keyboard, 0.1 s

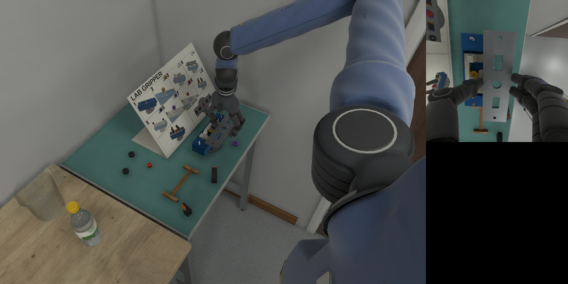R 48 937 873, 0 100 0, 87 0 -49, 53, tips 0 -38 176, 15 37 178, -15 37 178. Base. Camera 1071, 0 76 65, 100 0 0

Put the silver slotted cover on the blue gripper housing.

> a1 f1 w1 x15
